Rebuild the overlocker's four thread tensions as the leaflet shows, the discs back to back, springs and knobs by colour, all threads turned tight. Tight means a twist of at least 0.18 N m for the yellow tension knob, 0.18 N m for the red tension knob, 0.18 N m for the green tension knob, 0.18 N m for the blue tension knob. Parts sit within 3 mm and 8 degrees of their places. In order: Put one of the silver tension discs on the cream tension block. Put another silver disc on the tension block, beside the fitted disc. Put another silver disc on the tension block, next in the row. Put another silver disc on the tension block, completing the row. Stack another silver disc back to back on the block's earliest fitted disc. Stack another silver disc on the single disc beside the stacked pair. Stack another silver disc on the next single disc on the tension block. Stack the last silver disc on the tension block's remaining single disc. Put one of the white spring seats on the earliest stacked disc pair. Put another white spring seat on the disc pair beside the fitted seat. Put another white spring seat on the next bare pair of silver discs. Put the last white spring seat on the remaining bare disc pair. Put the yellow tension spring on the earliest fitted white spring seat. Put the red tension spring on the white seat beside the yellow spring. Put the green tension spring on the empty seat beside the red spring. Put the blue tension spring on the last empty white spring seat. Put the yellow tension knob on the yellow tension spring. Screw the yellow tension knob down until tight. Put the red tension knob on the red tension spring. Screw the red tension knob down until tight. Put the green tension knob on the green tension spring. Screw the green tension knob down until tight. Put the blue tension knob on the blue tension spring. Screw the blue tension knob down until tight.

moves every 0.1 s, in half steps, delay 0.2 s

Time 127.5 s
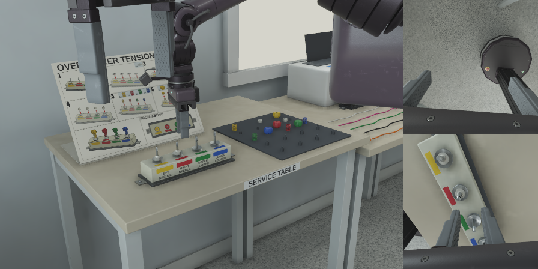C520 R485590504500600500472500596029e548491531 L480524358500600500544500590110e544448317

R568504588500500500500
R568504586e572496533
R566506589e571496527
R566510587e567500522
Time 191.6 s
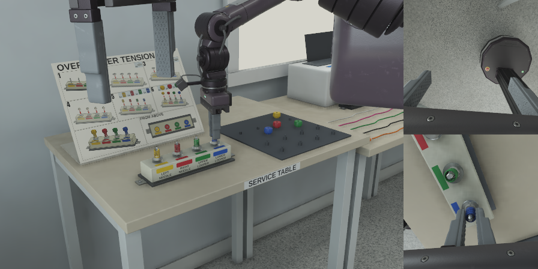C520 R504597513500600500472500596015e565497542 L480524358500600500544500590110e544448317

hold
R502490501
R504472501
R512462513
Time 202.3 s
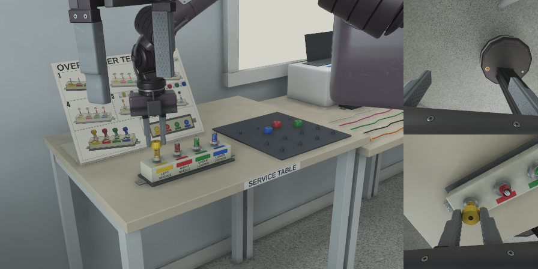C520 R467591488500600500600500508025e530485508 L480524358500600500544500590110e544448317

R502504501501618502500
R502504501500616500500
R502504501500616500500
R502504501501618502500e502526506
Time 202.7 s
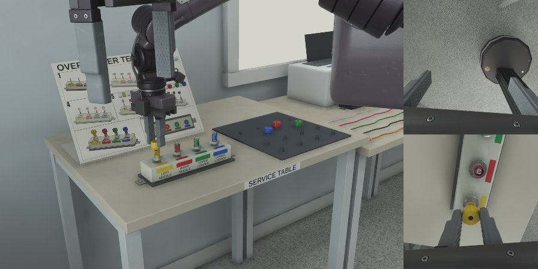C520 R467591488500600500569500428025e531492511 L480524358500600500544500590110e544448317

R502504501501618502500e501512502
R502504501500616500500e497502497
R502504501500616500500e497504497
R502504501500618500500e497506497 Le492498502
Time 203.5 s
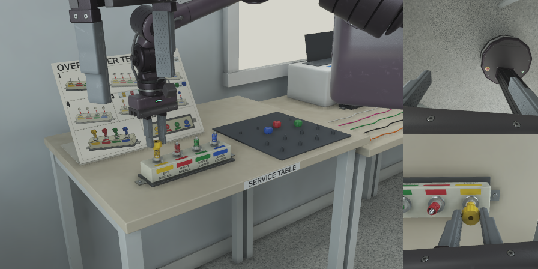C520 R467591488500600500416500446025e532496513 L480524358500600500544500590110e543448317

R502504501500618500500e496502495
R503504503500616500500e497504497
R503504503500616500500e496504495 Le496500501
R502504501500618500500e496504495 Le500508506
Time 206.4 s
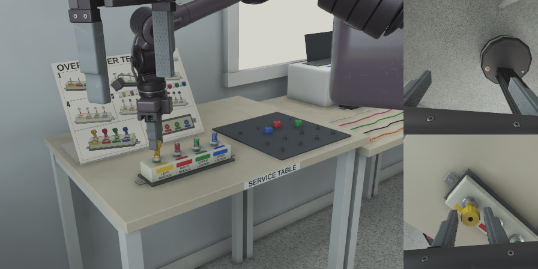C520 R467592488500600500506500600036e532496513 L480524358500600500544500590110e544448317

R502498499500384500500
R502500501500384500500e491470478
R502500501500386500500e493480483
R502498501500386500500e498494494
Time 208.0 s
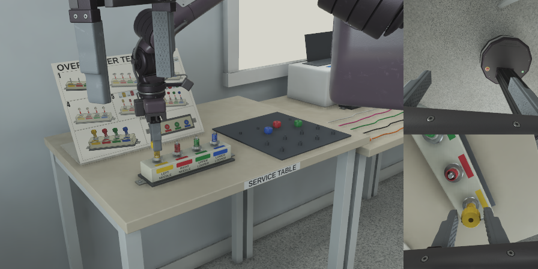C520 R467593488501600500534500406036e530487508 L480524358500600500544500590110e544449317

R504500501500384500500e497506497
R502500501500384500500e496504495
R502500501500384500500e495500491
R502498501500384500500
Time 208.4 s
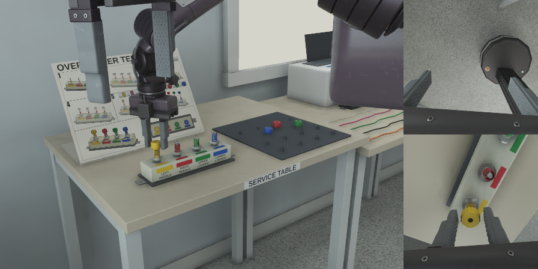C520 R467593488500600500594500467036e530487509 L480524358500600500544500590110e544448317

R502498499498404501500
R502498501500448500500
hold
hold
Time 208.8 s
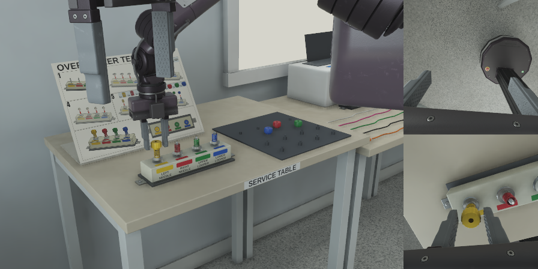C520 R467593488500600500591500541036e530484507 L480524358500600500544500590110e544449317

R504500501498502501464
hold
hold
hold
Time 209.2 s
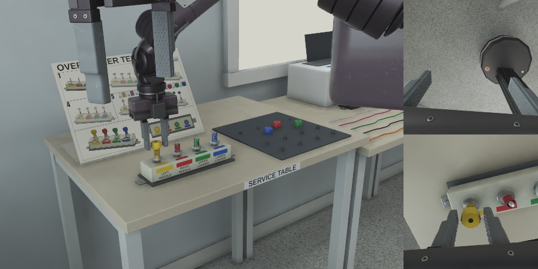C520 R467593488500600500590500543036e530484506 L480524358500600500544500590110e544448317

hold
hold
R504498501501502502500
R502498501500540500500
R502498501500586500500
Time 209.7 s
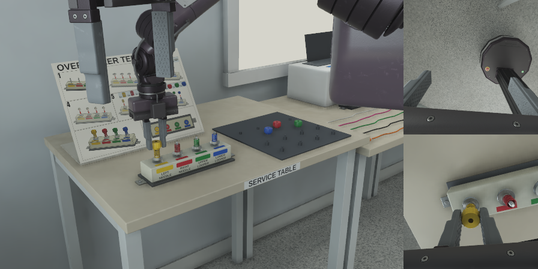C520 R467593488500600500590500543025e530484506 L480524358500600500544500590110e544449317

R502498501500610500500
R502498501500616500500
R502498501500616500500
R502498501500616500500
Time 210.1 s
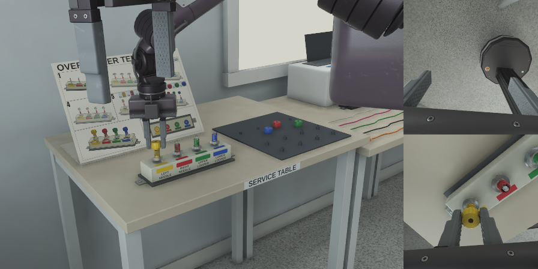C520 R467593488500600500600500490025e531488509 L480524358500600500544500590110e544449317

R502498501500616500500
R502498501500616500500
R502498501500616500500e498516501
R502498501500614500500
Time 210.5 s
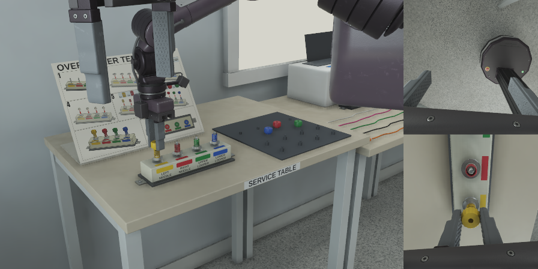C520 R467593488500600500555500417025e532495512 L480524358500600500544500590110e544449317

R502498501500614500500e497504497
R502498501500616500500e496500495
R502498501500616500500e496500495
R502498501500616500500e496500495
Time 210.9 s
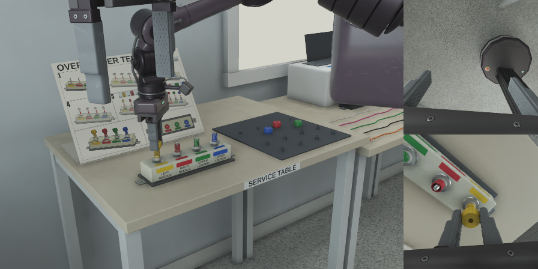C520 R467593488500600500471500404025e532498513 L480524358500600500544500590110e544448317

R502498501500616500500e498498492
R502498501500616500500e495504497
R502498501500616500500e495504497
R502498501500616500500e494498495
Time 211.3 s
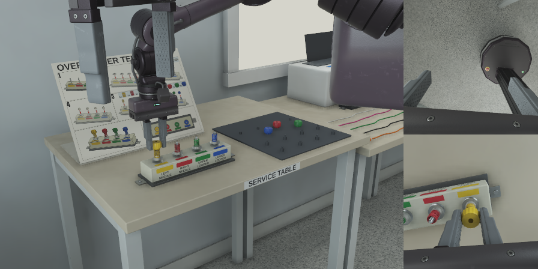C520 R467593488500600500407500462025e532497513 L480524358500600500544500590110e544449317

R502498501500616500500e498500492
R502498501500616500500e495502497
R502498501500616500500e498500492
R504498501500616500500e498500494
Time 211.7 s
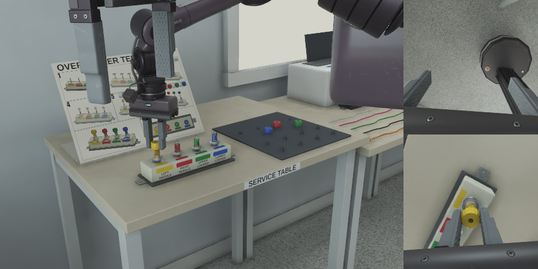C520 R467593488500600500412500548025e532498513 L480524358500600500544500590110e544448317

R504498501500616500500e496504499
R504498501500616500500e497504497
R504498501500616500500e497508497
R504498501500612500500
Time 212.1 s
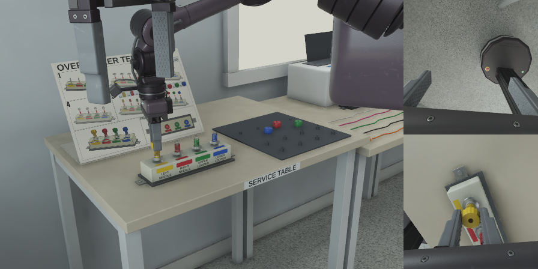C520 R467593488500600500482500598025e532498513 L480524358500600500544500590110e544449317

R504498501500576500500
R504498501500530500500
hold
hold
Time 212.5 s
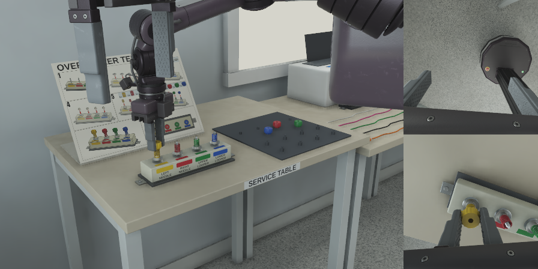C520 R467593488500600500555500584025e532501514 L480524358500600500544500590110e544448317

R504498501500500500511
hold
hold
hold
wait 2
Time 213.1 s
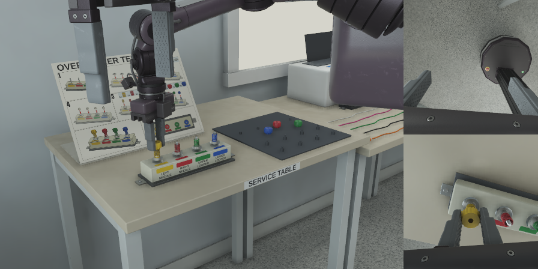C520 R467593488500600500557500582029e532501514 L480524358500600500544500590110e544448317

R502498501500480500500
R502500501500436500500e493484492
R502500499500400500500
R502498499498386501500
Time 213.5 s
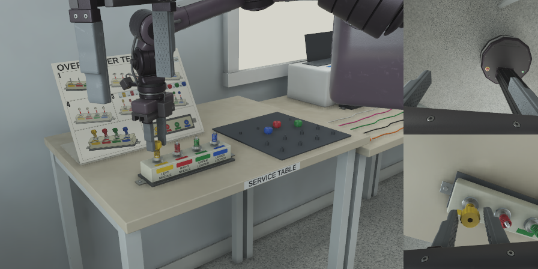C520 R467593488500600500546500589036e532501513 L480524358500600500544500590110e544448317

R502496499498384501500e495468489
R502498501500384500500
R504498501500384500500
R504498501500384500500
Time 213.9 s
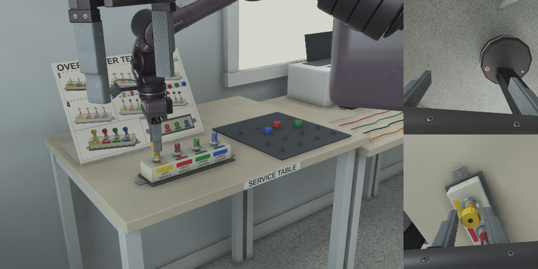C520 R467593488500600500462500593036e531494512 L480524358500600500544500590110e544449317

R502498501501384502500
R502498501501386502500
R504498501500386500500e496498493
R504500499500384500500e498508499
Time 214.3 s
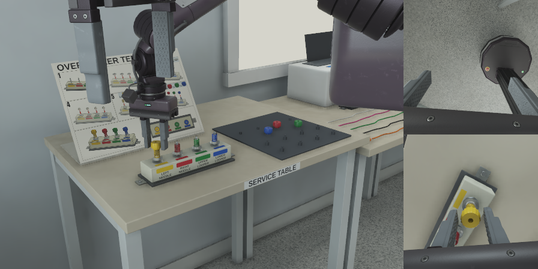C520 R467593488500600500404500529036e531489509 L480524358500600500544500590110e544449317

R502500501500386500500e497506497
R502498501500384500500e496502493
R502498501500384500500e496500493
R504498501500384500500e496504495
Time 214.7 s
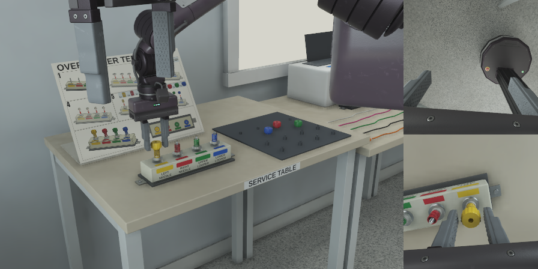C520 R467593488500600500417500445036e530488509 L480524358500600500544500590110e544449317

R504498501500384500500e500502500
R502500501498386501500e500502500
R502498501498386501500e497506497
R502498501500384500500e497506497
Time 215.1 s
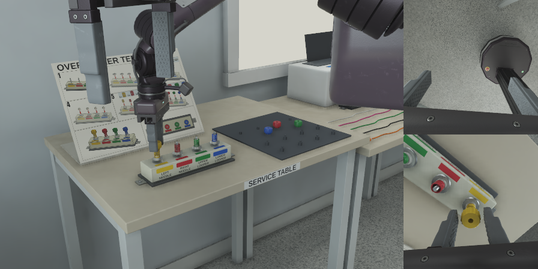C520 R467593488500600500490500400036e530487509 L480524358500600500544500590110e544449317

R502500501500384500500e496502493
R504500499500384500500e495500491
R504498499500384500500e499498496
R502498501500384500500e499500498
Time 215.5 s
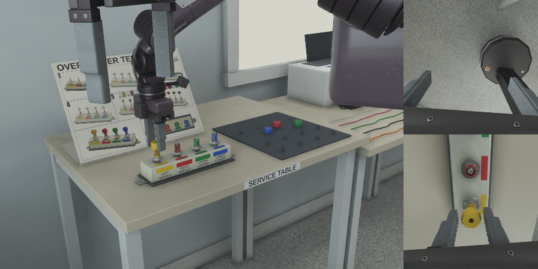C520 R467593488500600500571500429036e530487508 L480524358500600500544500590110e544448317

R502498501498384501500
R502498501498384501500
R502498501500402500500
R504498501500448500500
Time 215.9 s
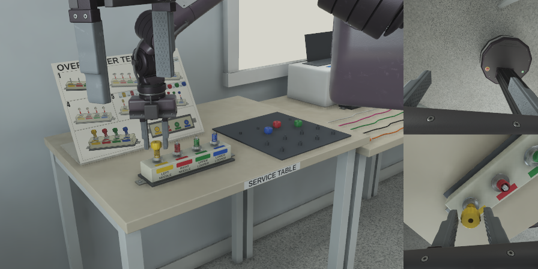C520 R467593488500600500599500510036e530486508 L480524358500600500544500590110e544449317

hold
hold
R502498501501500502464
hold
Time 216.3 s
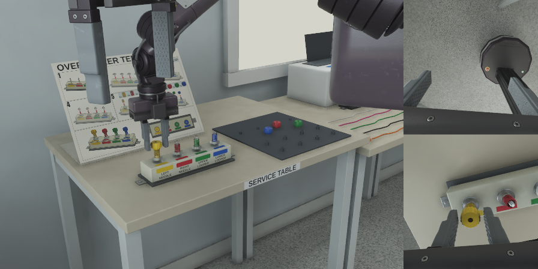C520 R467593488500600500590500543036e530482505 L480524358500600500544500590110e544449317

R502498501
hold
hold
hold
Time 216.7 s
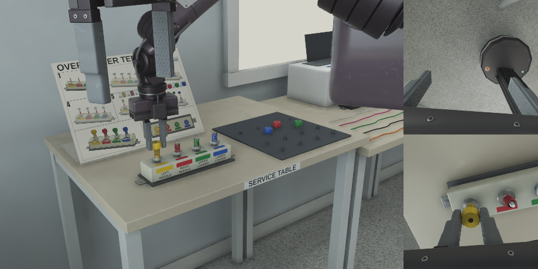C520 R467593488500600500590500544025e530482505 L480524358500600500544500590110e544449317

R502498501500504500500
R502498501500540500500
R502498501500588500500
R502498501500610500500
R502498501500614500500
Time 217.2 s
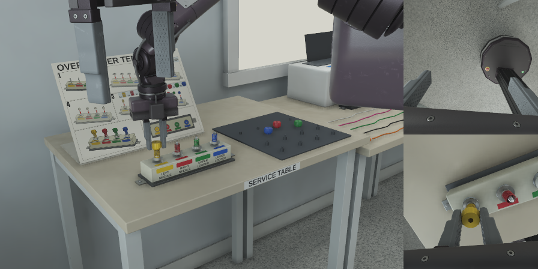C520 R467593488500600500597500523025e530483506 L480524358500600500544500590110e544449317

R502498501500616500500
R502498501500616500500
R502498501498616501500
R502498501498616501500
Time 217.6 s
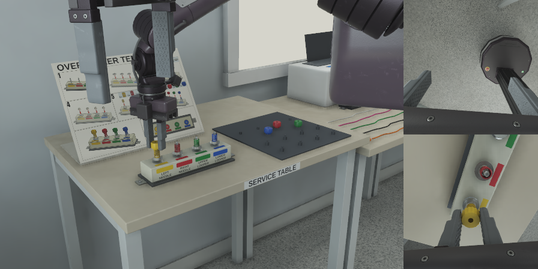C520 R467593488500600501579500439025e531490510 L480524358500600500544500590110e544449317

R504498501500614500500
R504498501500614500500e499520502
R504498501500616500500e498510499
R504498501500616500500e495502497
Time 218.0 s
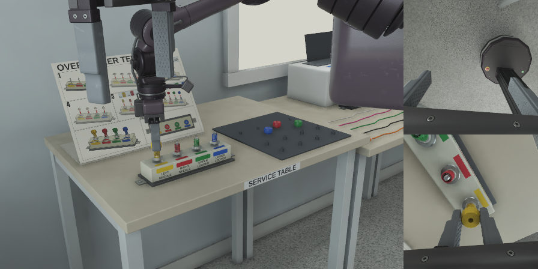C520 R467593488500600500503500400025e532497513 L480524358500600500544500590110e544449317

R504498501500616500500e496500495
R504498501500616500500e496500495
R504500501500616500500e495504497
R502500501500616500500e494502495
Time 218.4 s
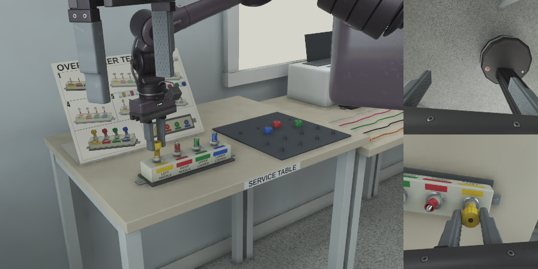C520 R467593488500600500425500434025e532498513 L480524358500600500544500590110e544449317

R502500501500616500500e494500495
R502500501500616500500e495504497
R502500501500616500500e497504497
R502500501500616500500e496498495
